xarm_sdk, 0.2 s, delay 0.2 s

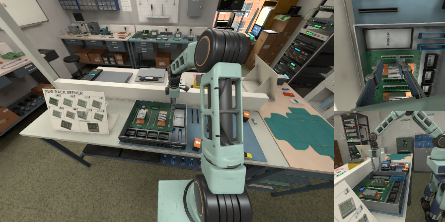R 569 82 129, 0 0 -100, -100 -10 0, 38. Base. Head -1 47. Camera 0 134 697, 68 -1 -73, -2 -100 0
arm.set_servo_cartesian([568.7, 82.0, 128.7, -179.9, 0.1, -84.5])
arm.set_gripper_position(236)
base.move(0.0, 0.0, 0.0)
head.move(-1.0, 47.0)

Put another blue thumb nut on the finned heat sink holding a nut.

arm.set_servo_cartesian([548.1, 3.8, 129.1, -180.1, -0.2, -66.7])
base.move(-0.1, -0.1, 0.0)
